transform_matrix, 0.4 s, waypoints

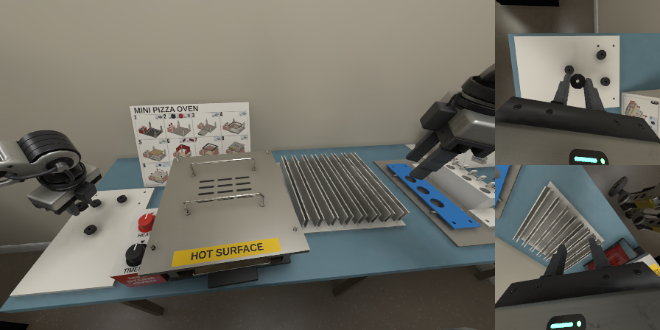R 318 -380 1132, 9 0 -100, -81 58 -7, 43. L 434 390 979, 13 41 -90, 95 -31 0, 26. Base. Head -8 42. Camera 123 -12 1349, 74 -10 -67, -14 -99 0
right matrix: -0.575 -0.813 0.088 0.318 -0.817 0.577 -0.003 -0.380 -0.048 -0.074 -0.996 1.132; gripper: 0.043
left matrix: 0.278 0.951 0.133 0.434 0.859 -0.308 0.408 0.390 0.429 0.001 -0.903 0.979; gripper: 0.026
base: 0.000 0.000 0.000
head: -0.140 0.733

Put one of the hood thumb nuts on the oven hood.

right matrix: -0.575 -0.813 0.088 0.318 -0.817 0.577 -0.003 -0.380 -0.049 -0.073 -0.996 1.132
left matrix: 0.636 0.710 0.303 0.460 0.643 -0.704 0.300 0.256 0.426 0.005 -0.905 1.050; gripper: 0.000
head: -0.138 0.730
